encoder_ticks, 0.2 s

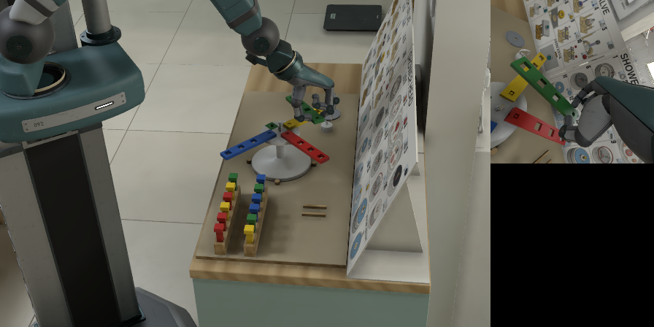R joints -67 39 111 -7 -24, 279 518 161, 24 -6 -97, 7 100 -4, 10, tips 18 29 107, 18 64 108, 7 45 62. Torso joints 734. Base. Camera 1473 -173 1061, -74 32 -59, 44 90 -6
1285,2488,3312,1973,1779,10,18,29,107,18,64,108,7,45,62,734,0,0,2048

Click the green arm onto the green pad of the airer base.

1257,2470,3368,1936,1778,0,18,34,105,20,56,104,7,45,63,734,0,0,2048
